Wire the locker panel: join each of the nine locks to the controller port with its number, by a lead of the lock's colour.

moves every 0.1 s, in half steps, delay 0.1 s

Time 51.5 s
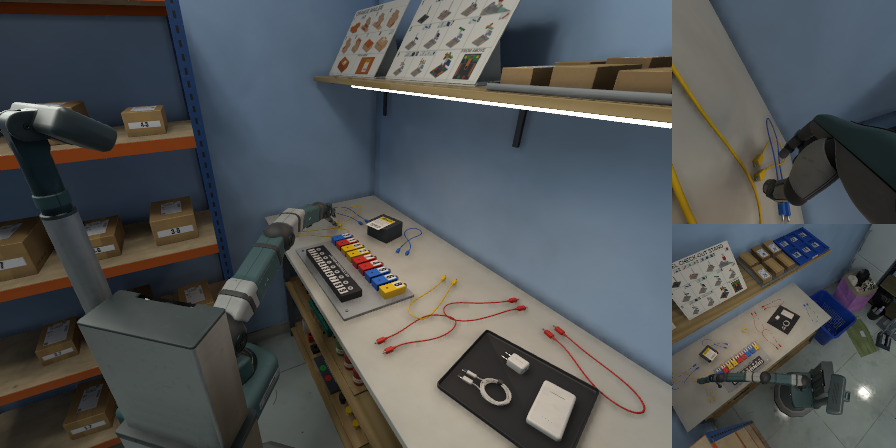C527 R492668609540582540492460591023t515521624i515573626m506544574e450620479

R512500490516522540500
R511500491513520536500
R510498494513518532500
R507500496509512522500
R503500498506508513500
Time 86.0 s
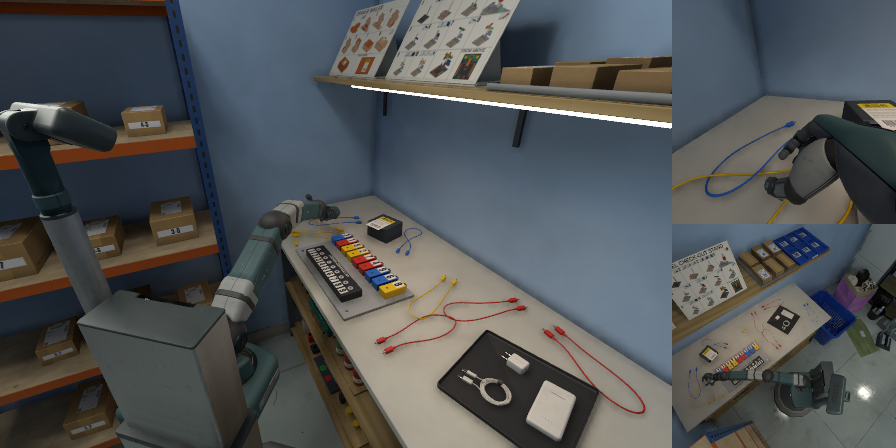C527 R485664602467572561588499548018t515524624i516570625m506544574e450608474

R564508452487502491500
R550512464490500492500
R533518477492500495500t500501500
R517514489496500498500
hold
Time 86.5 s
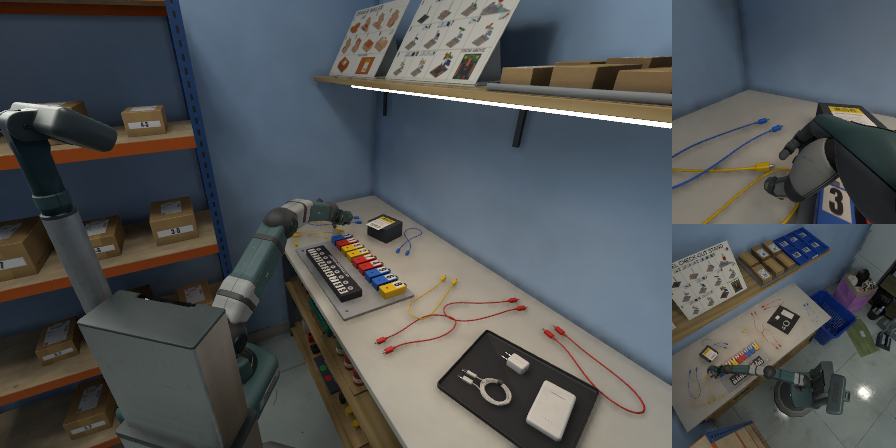C527 R498668592473579555588497547018t515524624i515570625m506544574e455604469

hold
hold
R500504507497498499500
R498508520
R498516539496496498500
R497522552493492497500
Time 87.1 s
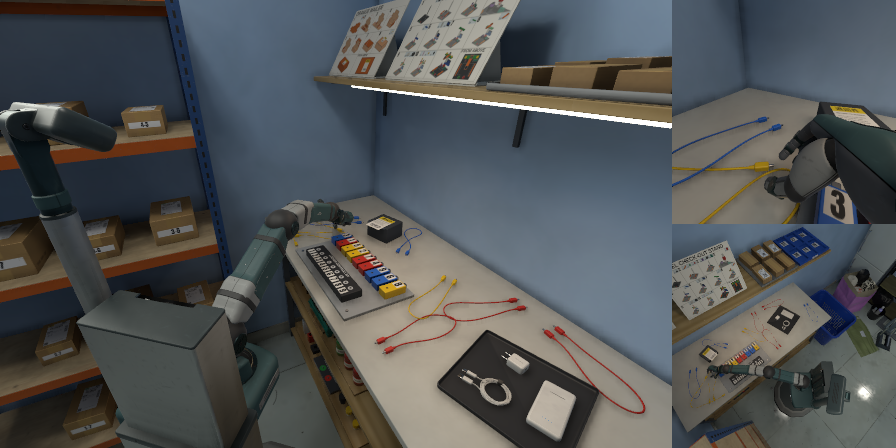C527 R499669593473580554588497548017t515524624i515570625m506544574e456607471

R497530547
R496534535496496498500
R497530518
R500524507
R501508502502500499500
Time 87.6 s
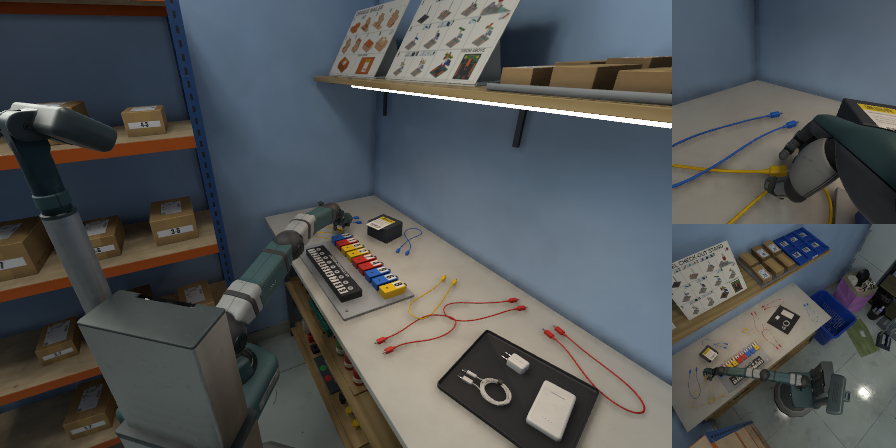C527 R498677603471583548585499553017t515524624i515570625m506544574e457629478

R500506500
hold
Ri500499500
Rt499504500i500495500
R501502502t500504500
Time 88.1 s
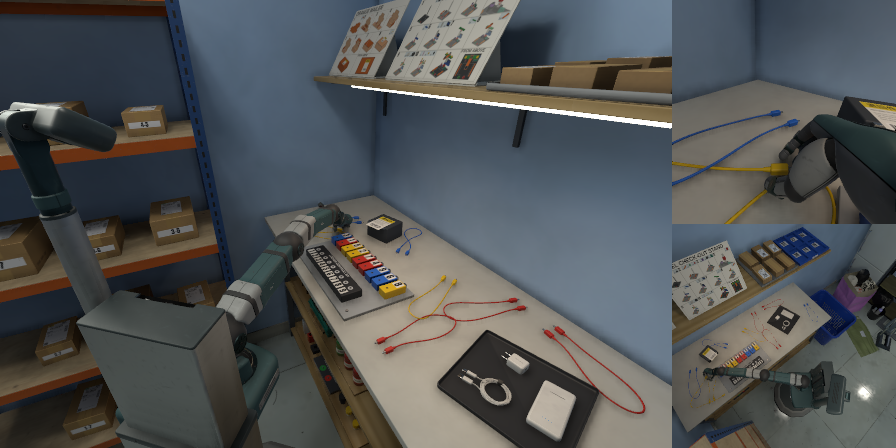C527 R498678604472582549585498553017t515525624i515569625m506544574e457629479

Rt500504500i500495500
Rt500505500i501495500
R503502498i500495500
Rt499505500i500495500
Rt499506500i500494500
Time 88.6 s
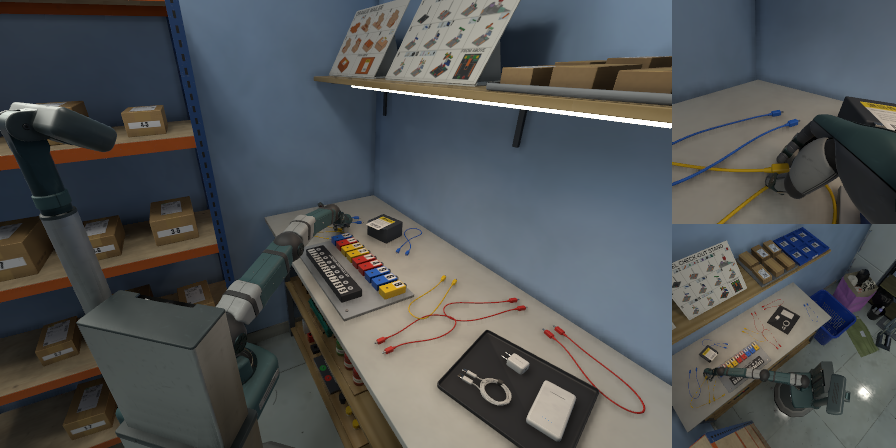C527 R498678604472582549585498553009t516529625i515562626m506544574e457629479

Rt499506500i501494500
Rt499505499i500499499
Rt499510497i501491497m500500499
Rt500516495i502486495m500500497
Rt500519494i503482494
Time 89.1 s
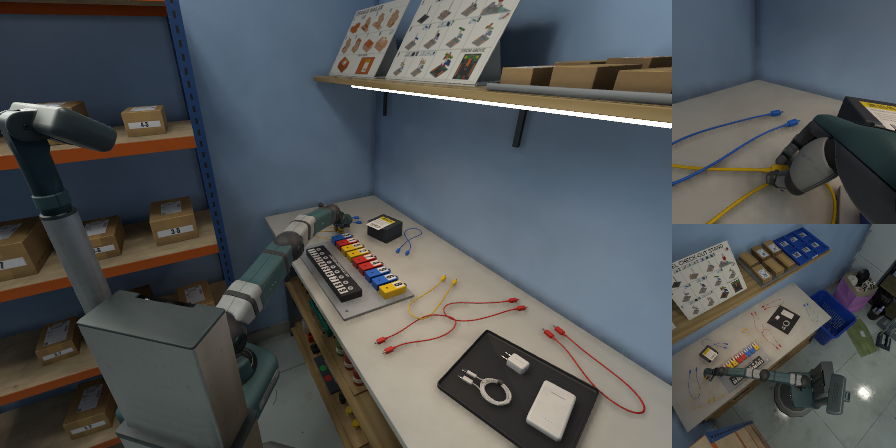C527 R498678604472582549585498553003t517532625i516558625m506544574e457629479

Rm500500497
Rm500500497
Rm500500497
R500500500m500500497
R500494500
R499484498m500500497
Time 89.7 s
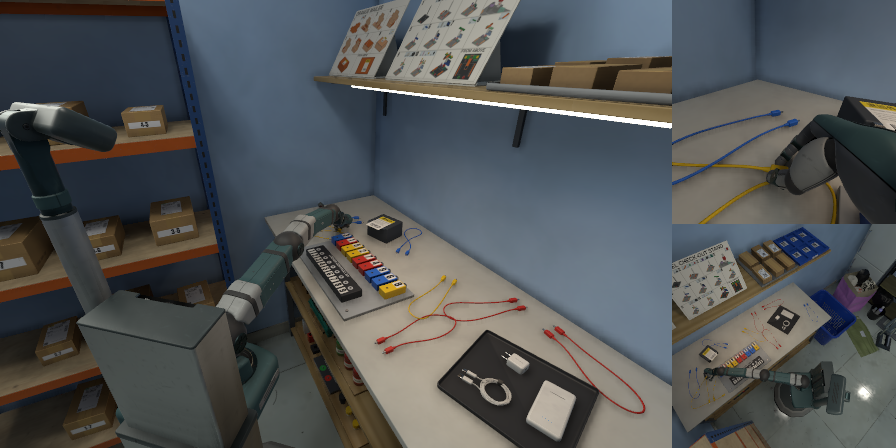C527 R498678604472582549585498553002t517533625i516556626m506544568e457629479

R489474493
R474470485500498500500
R456476476500496500500m500500497
R444486467500494500500
R439490463500494500500
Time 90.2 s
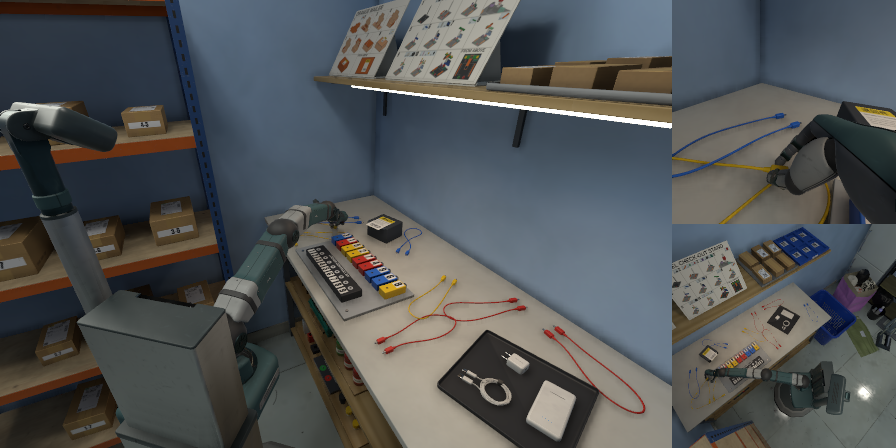C527 R491672600470582549584498554002t516533625i516556626m507544565e454616476

R439492463500494500500
R437492464498492501500
R436492462497492499500
R439492460498492501500
R441492459498494501500m500501499
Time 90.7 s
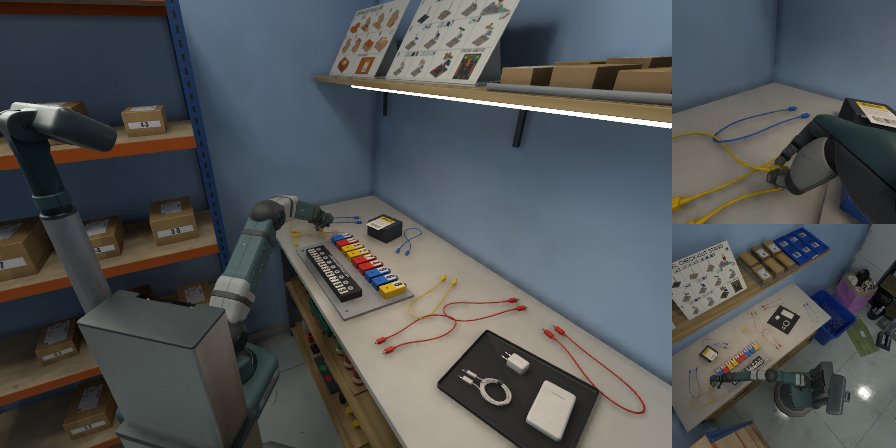C527 R474670589468582547580498560002t516533625i516556626m507544563e447597468

R443492455500494500500
R446492451500494500500
R449492449498494501500
R454492446498494501500
R456492445
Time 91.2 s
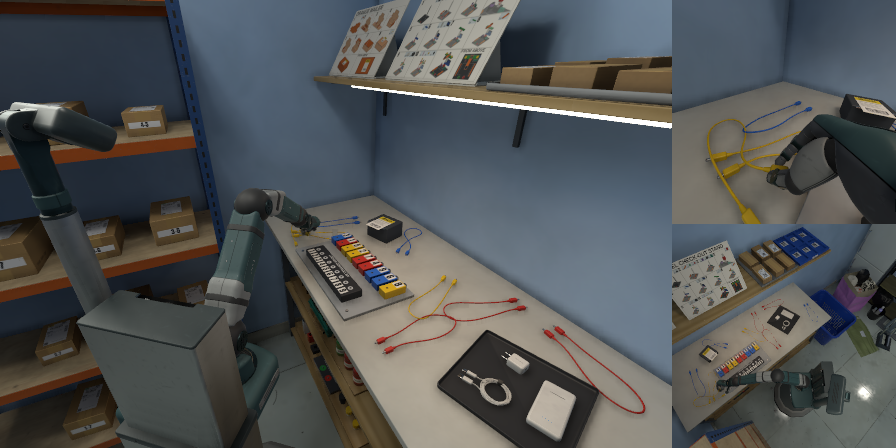C527 R460668576465582545577498564002t516533625i516556626m507545563e440584458

R455492443500494500500
R455492443
R457492442498494501500
R457492442498494501500
R456492445498494501500
